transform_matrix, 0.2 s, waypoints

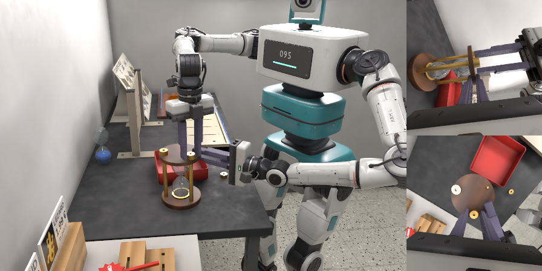R 511 3 184, 0 0 -100, -100 6 0, 35. L 471 -24 161, 45 -89 -1, 0 0 100, 10. Base. Camera 977 748 645, -51 -75 -42, -83 56 0
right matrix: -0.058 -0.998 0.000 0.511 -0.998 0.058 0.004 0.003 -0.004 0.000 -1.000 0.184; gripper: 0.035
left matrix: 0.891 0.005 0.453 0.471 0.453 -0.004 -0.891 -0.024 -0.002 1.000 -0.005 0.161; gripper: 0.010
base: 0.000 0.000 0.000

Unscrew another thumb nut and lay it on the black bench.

right matrix: -0.236 -0.972 0.000 0.511 -0.972 0.236 0.004 0.002 -0.004 0.001 -1.000 0.184
left matrix: 0.891 -0.001 0.454 0.471 0.454 -0.001 -0.891 -0.024 0.001 1.000 0.000 0.162; gripper: 0.001
